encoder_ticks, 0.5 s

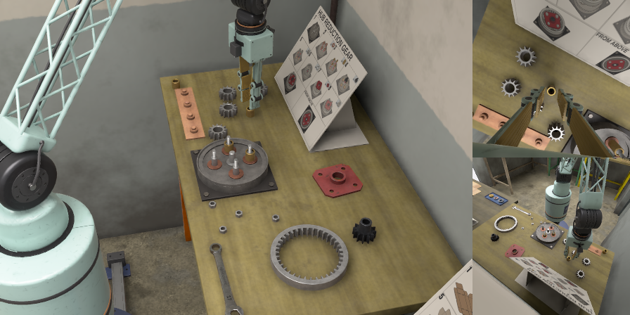R joints 56 38 104 0 39 14, 451 -632 867, 0 0 -100, -94 -34 0, 37. Torso joints 30. Camera -1043 -289 1938, 74 -15 -65, -21 -98 -1
2689,2477,3228,2047,2490,2205,37,30

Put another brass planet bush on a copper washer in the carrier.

2690,2495,3238,2048,2460,2203,37,29
